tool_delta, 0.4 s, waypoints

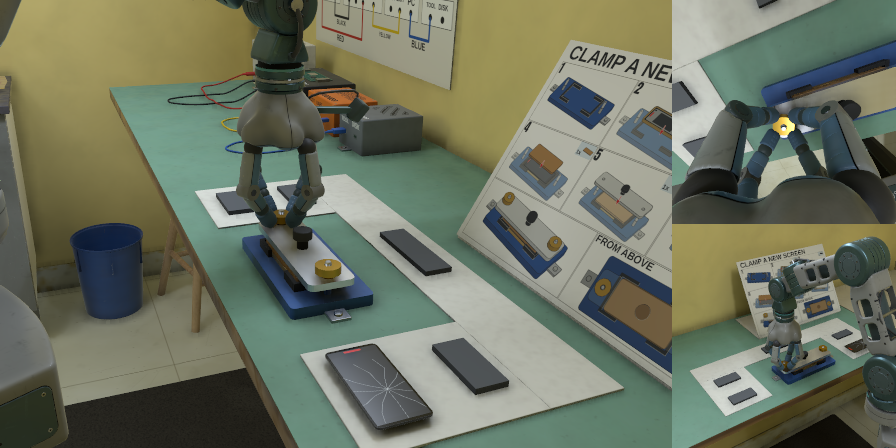R -65 334 839, 0 100 0, -66 0 -75, 24, tips 0 -22 157, 21 0 157, 0 21 157, -21 0 157. Base. Camera 387, 1 39 92, 100 -2 0

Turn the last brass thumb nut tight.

R500500499500500501510t500495500i505500500m500506500r496500500 B500500500
